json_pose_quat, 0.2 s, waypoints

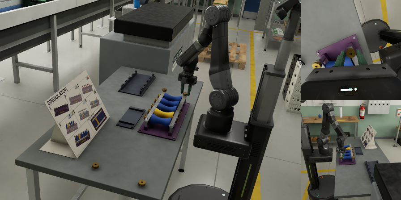R 296 -242 92, 0 0 -100, -95 32 0, 36. Base. Camera 86 1586 916, 21 -87 -44, -96 -27 9
{"arm": {"position": [0.296, -0.242, 0.092], "rotation": [0.001, 0.583, -0.813, 0.001], "gripper": 0.036}, "base": [0.000, 0.000, 0.000]}

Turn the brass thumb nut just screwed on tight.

{"arm": {"position": [0.295, -0.242, 0.092], "rotation": [0.001, 0.753, -0.658, 0.001]}}
